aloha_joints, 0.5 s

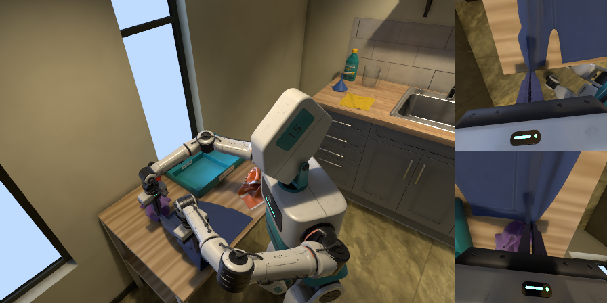R joints 100 35 -110 62 -81 80 -100, 605 -311 94, 6 -7 -100, 81 59 1, 5. L joints 110 8 -102 86 110 -83 21, 443 -16 167, 1 0 -100, -80 -59 -1, 3. Torso joints 331. Base. Camera 397 629 1132, -13 -78 -62, -97 22 -7
[1.913, 0.142, -1.778, 1.495, 1.918, -1.448, 0.361, 0.02, 1.739, 0.603, -1.918, 1.080, -1.414, 1.396, -1.750, 0.04, 0.331, 0.000, 0.000, 0.000]

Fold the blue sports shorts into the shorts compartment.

[1.964, 0.060, -1.708, 1.566, 1.964, -1.469, 0.523, 0.04, 1.799, 0.730, -1.936, 1.275, -1.457, 1.406, -1.685, 0.00, 0.331, 0.000, 0.000, 0.000]
